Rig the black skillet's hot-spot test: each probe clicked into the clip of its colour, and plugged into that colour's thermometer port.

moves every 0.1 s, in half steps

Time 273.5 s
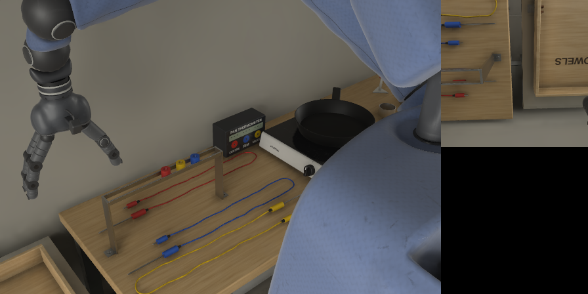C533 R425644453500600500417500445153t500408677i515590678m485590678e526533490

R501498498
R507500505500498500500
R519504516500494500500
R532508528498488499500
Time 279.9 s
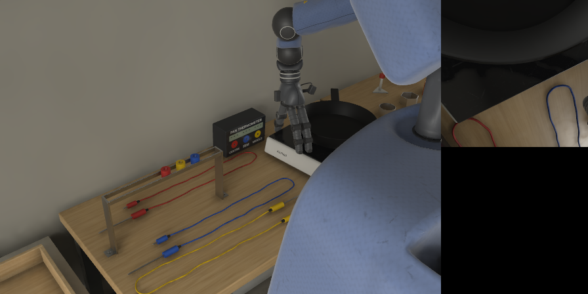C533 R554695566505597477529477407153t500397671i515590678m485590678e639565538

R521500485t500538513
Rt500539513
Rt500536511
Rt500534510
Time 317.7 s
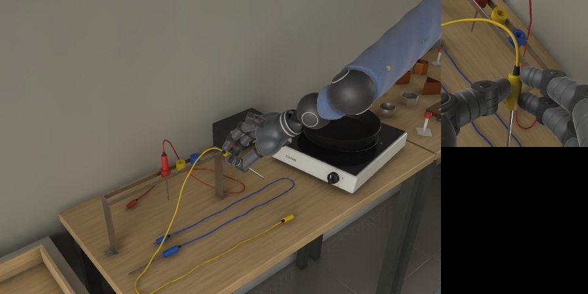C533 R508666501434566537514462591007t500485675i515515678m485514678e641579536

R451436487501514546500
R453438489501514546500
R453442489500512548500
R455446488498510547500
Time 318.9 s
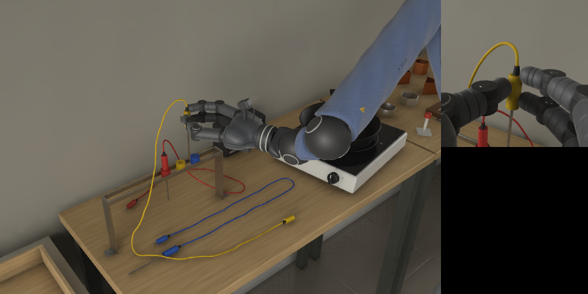C533 R484638497413500550550497587007t500485675i515515678m485514678e621572514

R503498499500500500500t500523488i500479490m500480491
R501498498t500523489i500479491
hold
hold
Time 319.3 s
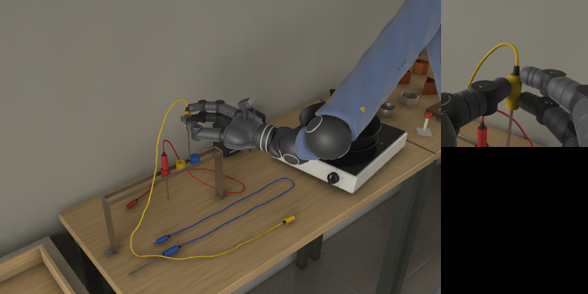C533 R484638497413500550550497587007t500485676i515515678m485514678e621572514

hold
hold
hold
hold
hold
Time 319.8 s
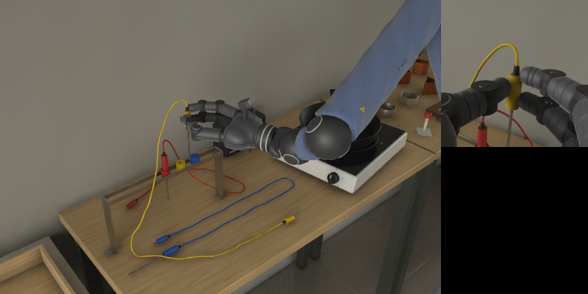C533 R484638497413500550550497587007t500485676i515515678m485514678e621572514

hold
hold
R492496499
R484496502502500501500
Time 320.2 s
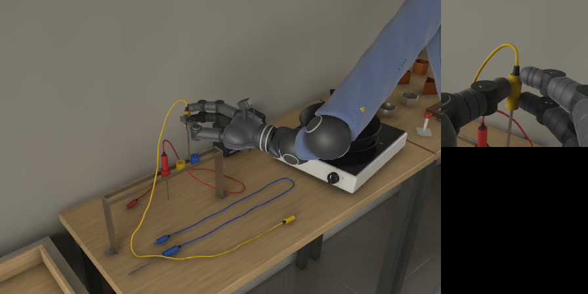C533 R484638497413500550550497587007t500485676i515515678m485514678e620572514

R481500505504500502500
R483502506
R485504505502498501500
R490504504
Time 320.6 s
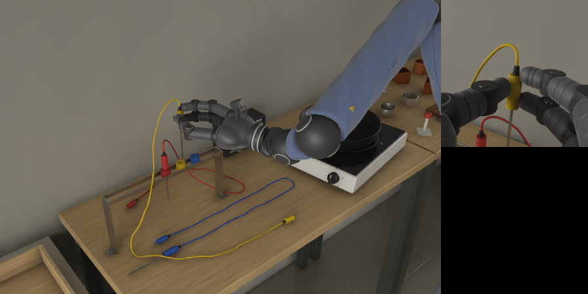C533 R479639499413499549549496587007t500485676i515515678m485514678e617574516

R495504502
R496506498
R499510497
R500512496
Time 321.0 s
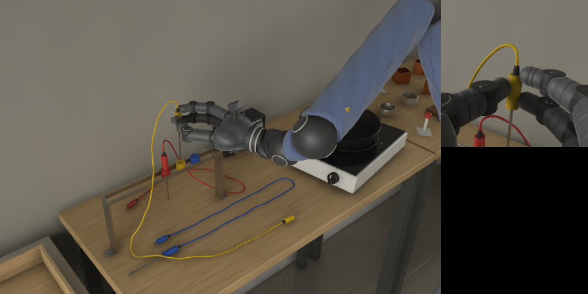C533 R478641500413498549549496587007t500485676i515515678m485514678e616575517

R500508496
hold
hold
hold
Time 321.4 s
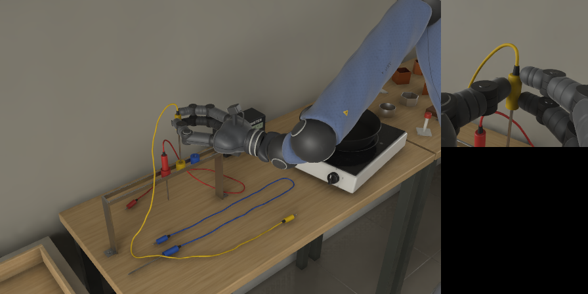C533 R478642500413498549549496587007t500485676i515515678m485514678e615575517

hold
R501512498e490502494
R501528498
R497546497e466502473
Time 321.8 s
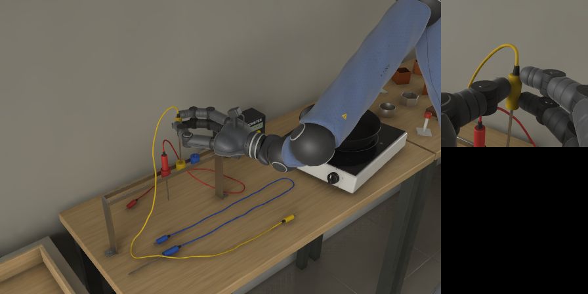C533 R478645500413498549549496587007t500485676i515515678m485514678e613575515

R497560497e459490440
R498562495e454494438
R500560496t500525487i500478489m500479490e447506459
R500556500t500528485i500475488m500476489e449514473
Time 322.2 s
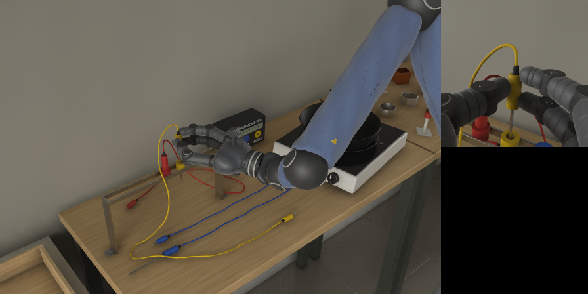C533 R478657500413498549549496587007t500485676i515515678m485515678e604574504

R500550500t500531482i500472486m500474487e458506459
R500538496t500533481i500471485m500472486e471498449
R500526494e478496454
R502518496e483500474
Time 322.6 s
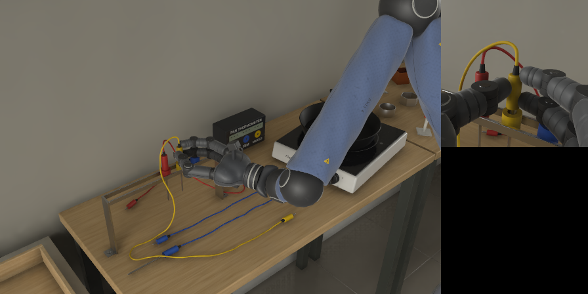C533 R478665500413498549549496587007t500485675i515515678m485514678e598574494

R501516498
R499512497
R499510497
hold
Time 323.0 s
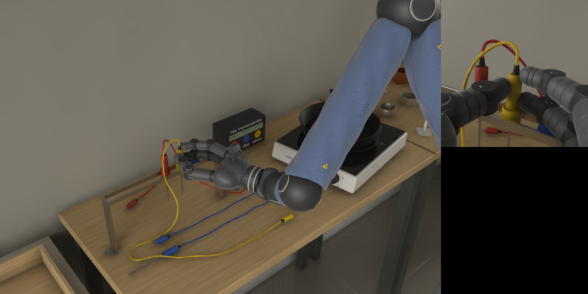C533 R478667500413497549549496587007t500485675i515515678m485514678e596574492

Rt500533480i500472486
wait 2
R499502497
R499496497
R499492497
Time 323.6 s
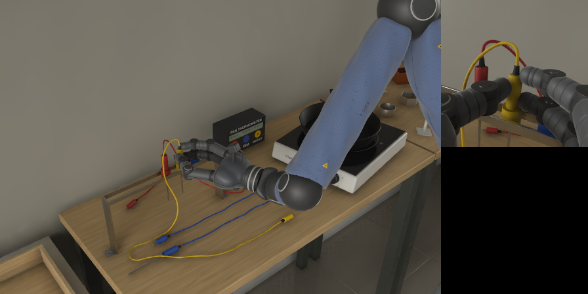C533 R478667500413498549549496587007t500486675i515515678m485514678e597574493

R502490496
hold
hold
Rt500518492i500485494m500485494
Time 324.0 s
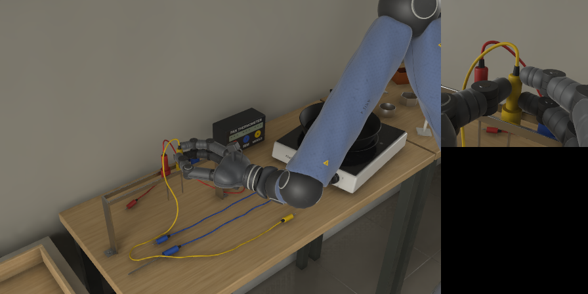C533 R478666500413499549549496587007t500486675i515515678m485514678e598573494

R502492494t500499500i500499500m500499500
R502494494t500499500i500501500m500501500
Rt500498500i500503500m500503500
R502498496t500497500i500504500m500503500
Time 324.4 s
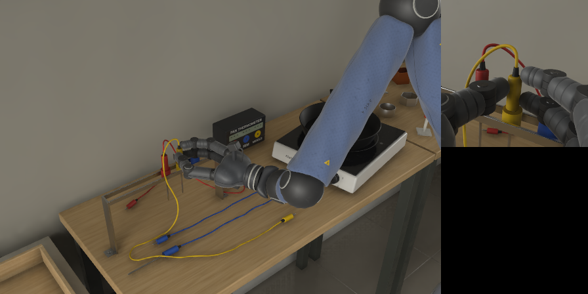C533 R478665500413498549549496587011t500483676i515516678m485517678e598573493

Rt500495500i500506500m500505500
hold
Rt500496501
R503498497
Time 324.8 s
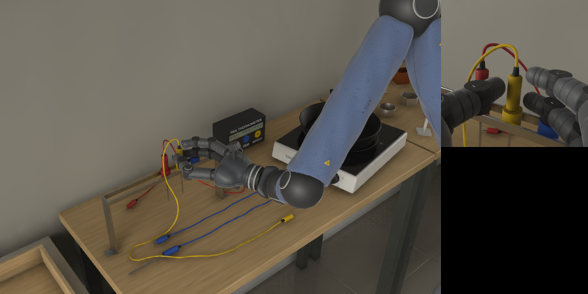C533 R478666500413498549549496587021t500478676i515521678m485521678e598573493

R510498491m500501500
R521498485
R531498478e504488463
R537498474498500499500e513482443
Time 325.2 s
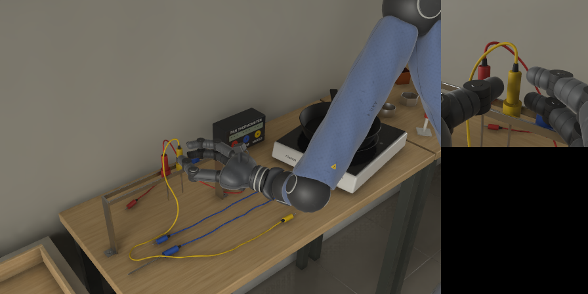C533 R482666498413498549549496587023t500477677i515522678m485522678e599571489

R534502470488502497500e526480467
R527506472474502496500e539486516
R518512473457504493500
R511514472445506491500
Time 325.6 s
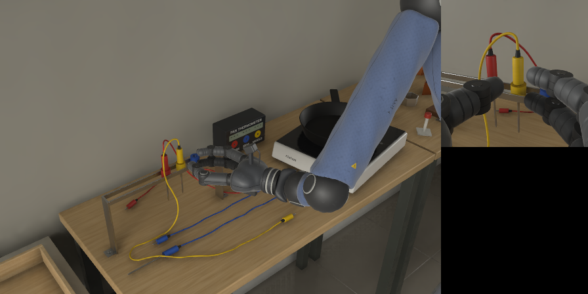C533 R488668492414510550551511586023t500477677i515522678m485522678e607568488

R504518469442508489500
R498520469440510489500
R491524468440514489500e522518569
R487526469442516489500e507520557
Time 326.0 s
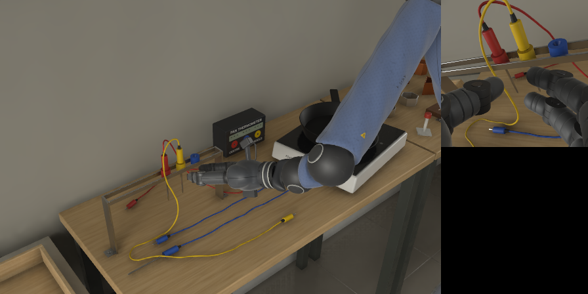C533 R488673486420538547559542569023t500477677i515522678m485522678e614570504

R485530468443520487500e492524551
R482532471445524486500e480528548
R479532472447526487500e470532542
R476534473448530485500e463534537
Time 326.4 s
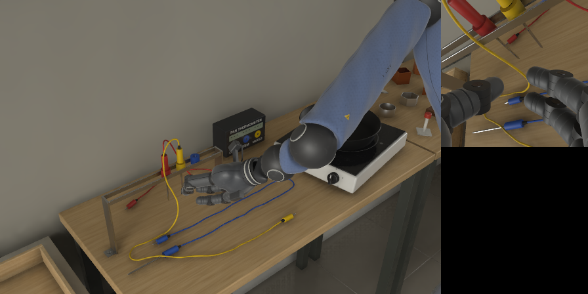C533 R485681480432562539574557536023t500477677i515522678m485522678e610575512

R476534473450532484500e455536531
R475536472453534483500e447538528
R474534474456538482500e441540523
R473534476456540480500e438544520
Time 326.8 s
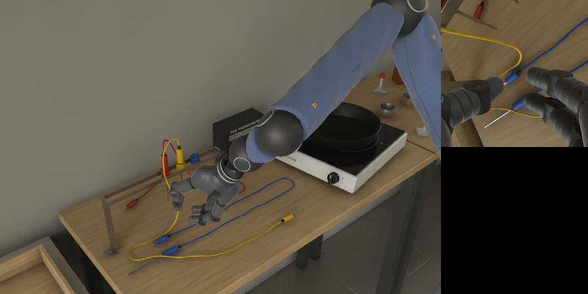C533 R480689475448580530584555500023t500477677i515522678m485522678e599582517

R472534478459540479500e438546516
R474532479463542479500e437544507
R476530479467544476500e438538492
R478530480469546475500e437540490
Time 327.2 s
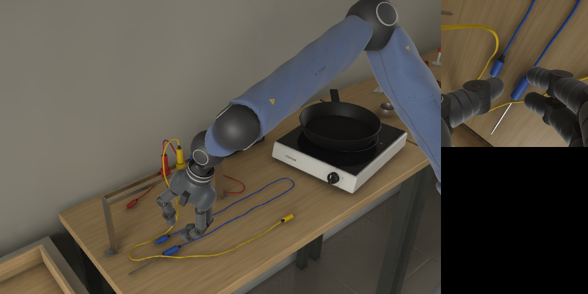C533 R475698470473595516583531454023t500477677i515522678m485522678e586591517

R479526483472546473500e434546493
R481524488475546472500e434550493
R483520489481538477500
R489514491488526482500
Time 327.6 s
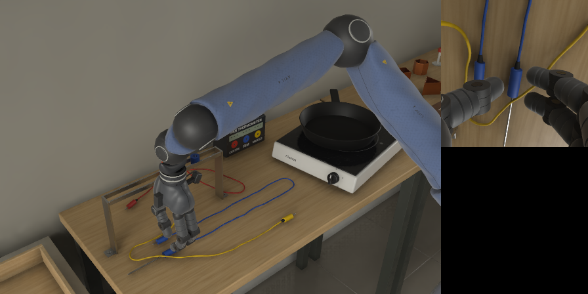C533 R471703467495600503567505426023t500477677i515522678m485522678e573600515

R496506494494514489500
hold
hold
hold
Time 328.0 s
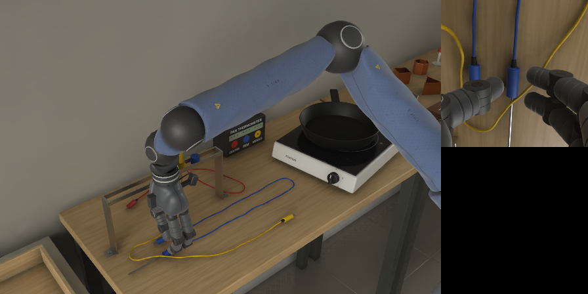C533 R470704466500600500562499422023t500477677i515522678m485522678e570602514

hold
hold
R499498497
hold
R501498498
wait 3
R509504506
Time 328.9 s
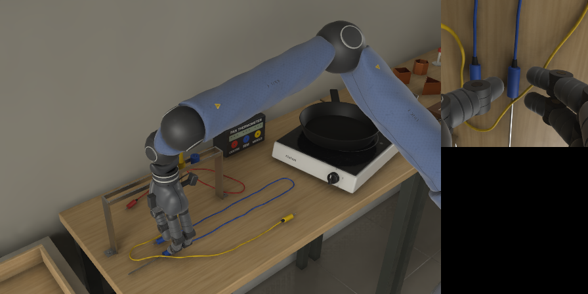C533 R470704466500600500562500422023t500477677i515522678m485522678e570602514

R518512514501500503500
R521518517
R517522511
R507520503
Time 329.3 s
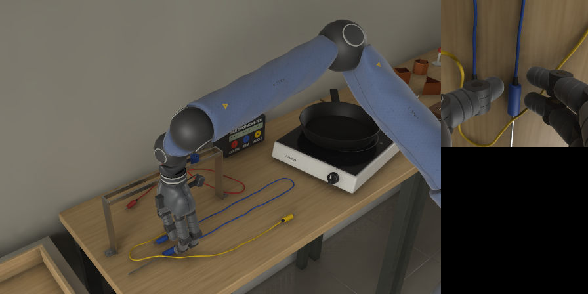C533 R474708470499600500562501422023t500477677i515522678m485522678e573603520

R501516498
R495508491
R488500487
R484496485
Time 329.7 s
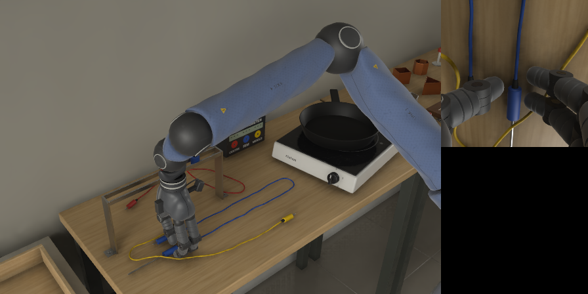C533 R473711469499600500562501422023t500477677i515522678m485522678e571605519

R484498485
R487500488
R491500490
R496500494
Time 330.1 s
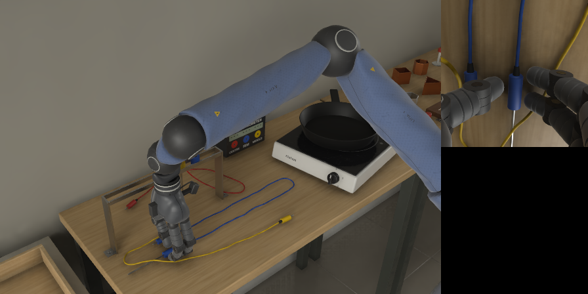C533 R470711466499600500562500422023t500477677i515522678m485522678e568606517

R501502498
Rt500504500i500496500m500495500
Rt500505500i500495500
Rt500505500m500495500
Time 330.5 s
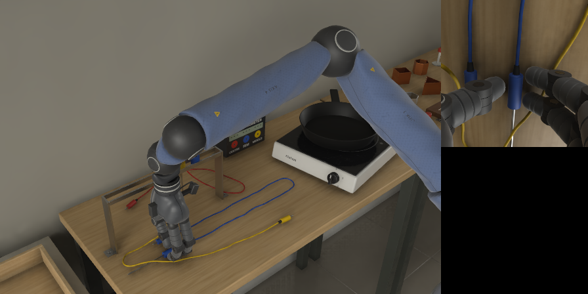C533 R470711467499600500562501422018t500479677i515519678m485519678e568606517

Rt500505500i500495500m500495500
Rt500505500i500495500m500495500
R502502496t500505500i500495500m500500499
Rt500507497i500495498m500494498
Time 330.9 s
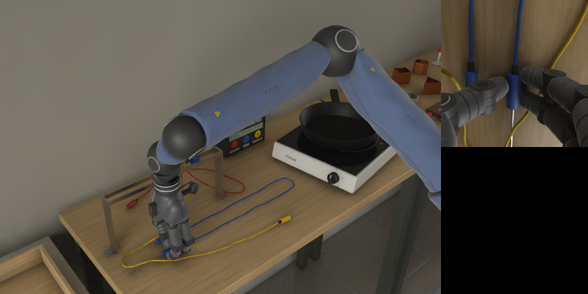C533 R470711467499600500562501422012t500482677i515515679m485516679e568606517

Rt500522490i500484493m500482493
Rt500534481i500474487m500472488
Rt500536478i500471485m500470485
hold
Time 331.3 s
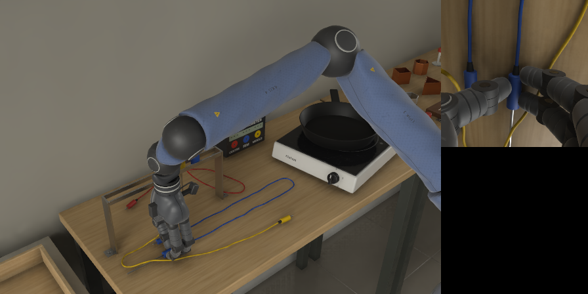C533 R470711466499600500562501422007t500485676i515515678m485515678e568606517

hold
hold
Rt500534480
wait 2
R504496500
R511492505
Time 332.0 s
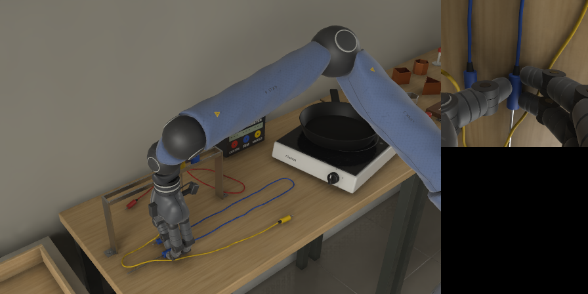C533 R470711467499600500562501422007t500486676i515515678m485515678e569606517

R530490517e524490521
R551490529e539486537
R567488538
R571486542
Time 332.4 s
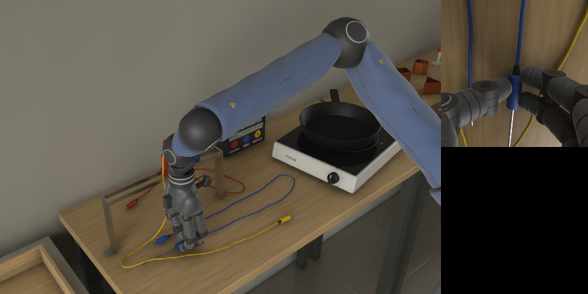C533 R480709473499600500562501422007t500486676i515515678m485515678e577603525

R568476540
R561464536501498498500
R551456529505490504500e563470521
R543452526510480513500
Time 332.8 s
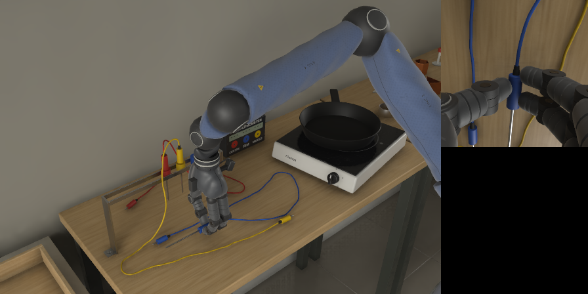C533 R493703481497600501565503424007t500486676i515515678m485515678e591598534

R537446526518466520500
R531444525523456524500
R523442522528454527500
R517440522531454525500e581460496
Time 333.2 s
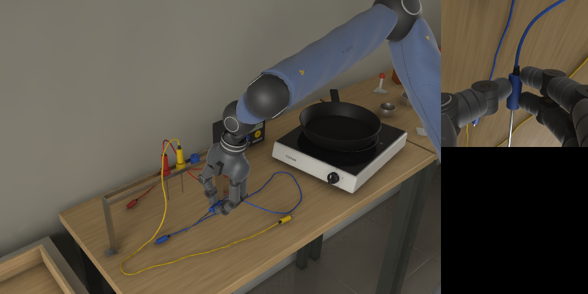C533 R499692488477597513581526448007t500486676i515515678m485515678e609590536

R511438520533456524500
R508436518536458523500
R504436517539458520500
R502436516542460519500
